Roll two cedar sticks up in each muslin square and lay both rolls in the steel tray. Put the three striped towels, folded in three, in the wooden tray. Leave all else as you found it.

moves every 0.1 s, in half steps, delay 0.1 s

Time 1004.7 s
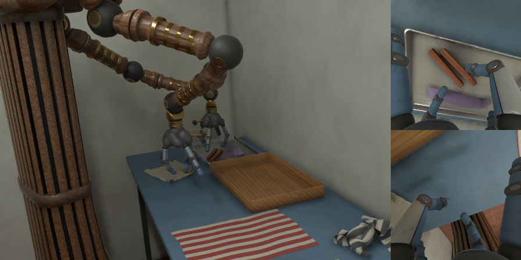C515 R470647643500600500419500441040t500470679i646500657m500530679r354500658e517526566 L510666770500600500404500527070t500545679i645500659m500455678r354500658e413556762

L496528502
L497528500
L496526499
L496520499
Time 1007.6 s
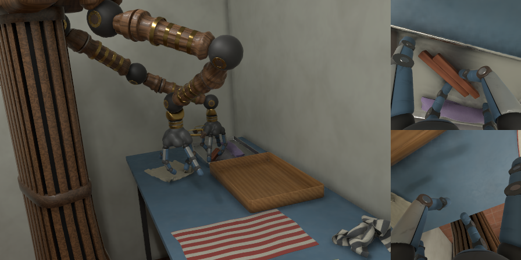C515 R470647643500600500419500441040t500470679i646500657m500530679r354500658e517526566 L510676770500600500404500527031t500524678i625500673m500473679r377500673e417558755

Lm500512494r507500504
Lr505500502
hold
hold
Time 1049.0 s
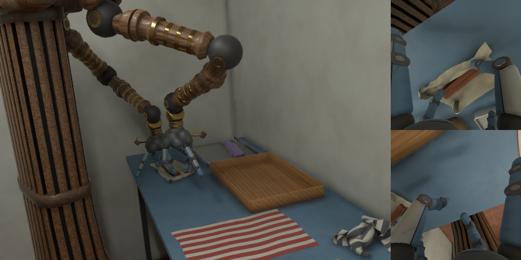C515 R470647643500600500419500441040t500470679i646500657m500530679r354500658e517526566 L444673720508599506444499583100t500560679i644500660m499440679r354500658e373561786

L498494499t500497500i502500498m501503500
L497490500t500491500m501509500
L493486502t500488500m500512500
L489486504t500488500i503500497m500512500
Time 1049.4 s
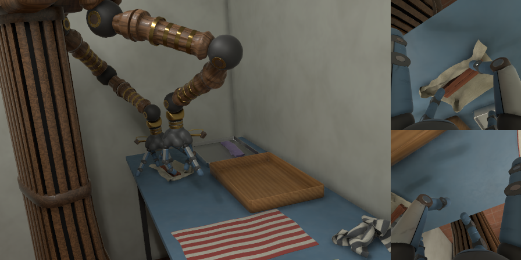C515 R470647643500600500419500441040t500470679i646500657m500530679r354500658e517526566 L443670720508599506444500583080t500549679i643500661m500450679r354500658e373560787

L486488504t500488500m500511500
L482488503t500488500m500512500
L479490507t500488500m500512500
L479492507t500488500m500512500
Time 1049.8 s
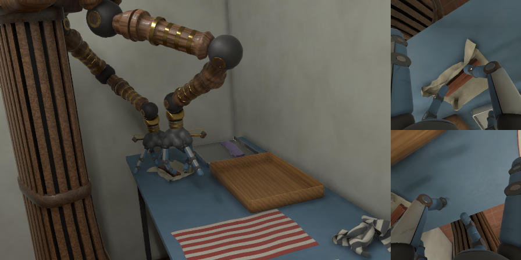C515 R470647643500600500419500441040t500470679i646500657m500530679r354500658e517526566 L440668721509599506444500583054t500536679i642500661m500462679r354500658e370558789

L478494505t500489500m500512500
L478496508t500494500m500505500
L481500508t500496500m500506500
L479502507t500497499m500504499
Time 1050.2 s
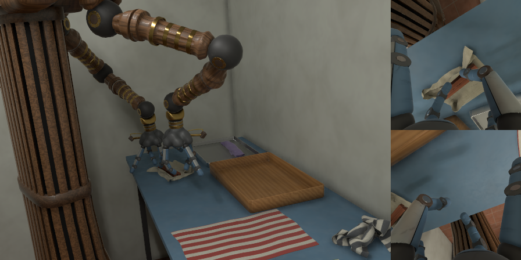C515 R470647643500600500419500441040t500470679i646500657m500530679r354500658e517526566 L436668723509599506444500583033t500525679i642500661m500473679r354500658e367557791

L478502508t500494497i501500499m500509496r504500504
L480500509t500501500i505500496m500502500r499500500
L480502509t500502501m500499501
L480502509
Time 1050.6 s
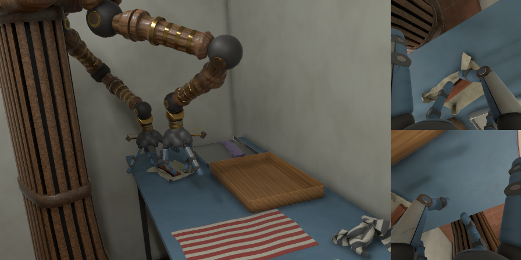C515 R470647643500600500419500441040t500470679i646500657m500530679r354500658e517525566 L431668725508599506444500583029t500524679i644500659m500476678r355500658e364556792

L480502509
L481502508
L484500507
L488500506
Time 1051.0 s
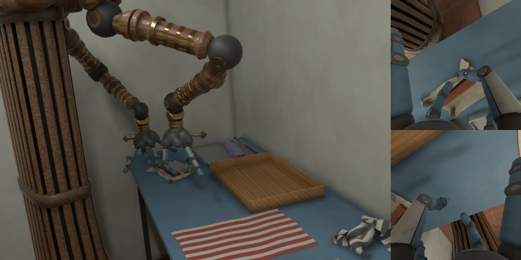C515 R470647643500600500419500441040t500470679i646500657m500530679r354500658e517526566 L428669727509599506444500583030t500525679i645500659m500475679r355500658e360555794

L493500502
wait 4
L498500499
hold
hold
hold
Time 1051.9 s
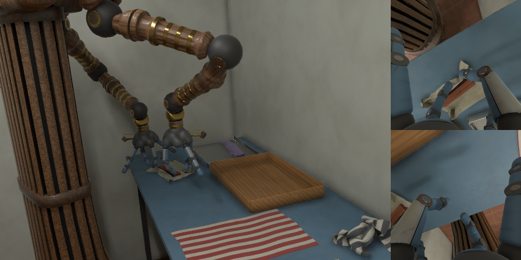C515 R470647643500600500419500441040t500470679i646500657m500530679r354500658e517526566 L428669727508599506444500583030t500525679i645500659m500475679r355500658e360555794

R496500505500506500500t500505500m500495500
R495500509500514500500t500504498i499500501m500494497r501500501 L497498500
R493500512500522500500t500502500i499500500m500498500r500500499 L496496499
R490502515498528499500t500502499m500497499r501500500 L496496499500498500500
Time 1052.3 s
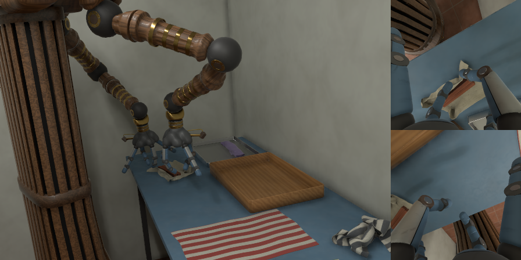C515 R469648645500600500413500450031t500474678i645500658m500525678r355500658e516529565 L428669727508599506444500583030t500525679i645500659m500475679r355500658e360555794

R491502518498530499500t500507497i498500502m500490496r504500503
R491502518500530500500t500499500i504500497m500499500r499500499 L494496501498498499500
R491504518500530500500t500503499i503500497m500494498r501500502e476542491 L494496501498496499500
R491504518500530500500t500497502i504500496m500505503r497500498
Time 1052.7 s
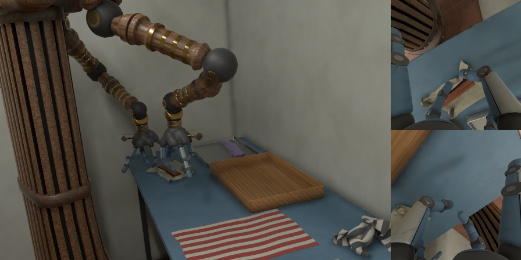C515 R467648649499600500404499472025t500476677i643500661m500521677r356500659e511538563 L427668727509599506442500581030t500525679i645500659m500475679r355500658e358555794

R491502518500530500500t500501500i502500498m500499500r499500500 L496496499500498500500
R491502518501528498500t500498502m500505502r499500499 L496496499500498500500
R491502518501528498500 L497496500500498500500
R491502518500530500500r498500498 L496498502500496500500
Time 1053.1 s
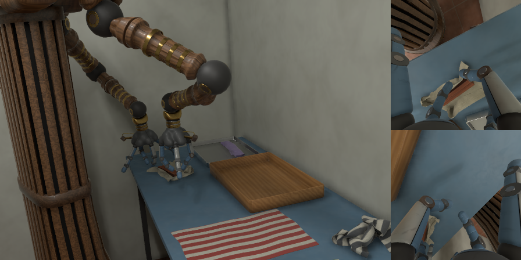C515 R466649653499600500400499495029t500475679i641500662m500523678r356500660e506546562 L427667727508599506441500580030t500525679i645500659m500475679r355500658e358555794

R491502518498530499500i505500496 L494498501
R491504518498530499500e470544502 L496496499500498500500
R491504518500530500500 L496496499
R491504518500530500500 L496496499500498500500
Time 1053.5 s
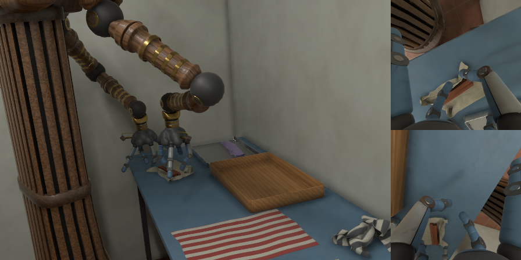C515 R464650657499600500402499519030t500475679i645500658m500525678r356500660e499555562 L426667727508599506439500579030t500525679i645500659m500475679r355500658e357555794

R492502517501530498500
R492502517501530498500 L496498502500498500500
R488504518500528500500 L496496502500496500500
R489506520500528500500 L496496499
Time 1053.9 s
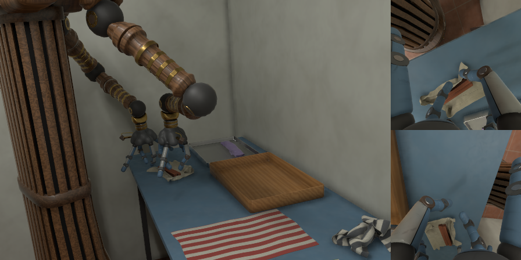C515 R462651661499600500409499541030t500475679i646500658m500525678r356500660e493563563 L426666727508599506437500578030t500525679i645500659m500475679r355500658e356555794

R489506520498530499500e466542511 L496498499500498497500
R487506523498530499500e463544514 L496498499
R486506524501530498500e466540517 L496496499500498500500
R488506524501530498500e466536517 L497496500
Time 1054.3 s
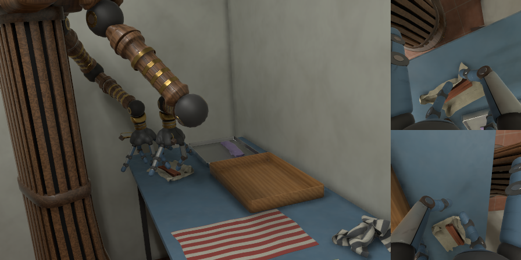C515 R460653666500600500421500562030t500475679i646500658m500525678r356500660e486572566 L425666727509599506436501577030t500525679i645500659m500475679r355500658e355555794

R490506522500530500500e466536517 L497496500500498500500
R488506521500530500500e467534519 L497498500500496500500
R487506523500528500500e467534519 L496498499
R487508523500528500500 L497496497500498500500
